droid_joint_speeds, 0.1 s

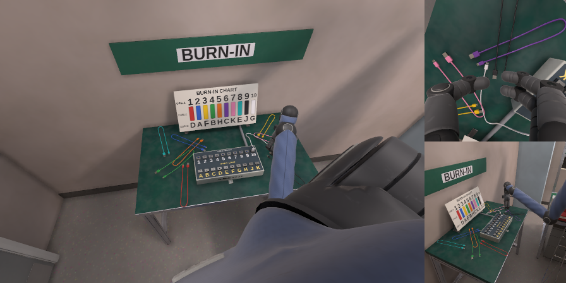R joints 4 9 48 101 5 -110 -148, 463 -737 78, -1 -2 -100, -9 100 -2, 20, tips 0 -22 159, 15 20 160, -15 21 160. Torso joints 940. Base. Head -35 50. Camera 117 -52 951, 52 -36 -77, -57 -82 0

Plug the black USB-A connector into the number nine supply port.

[0.03, -0.04, 0.05, -0.28, -0.08, 0.20, -0.11, 0.87, 0.000, 0.000, 0.000, 0.000, 0.000, 0.000, 0.000, 0.000, 0.000, 0.000, 0.000, 0.000, 0.00, 0.00, 0.00]
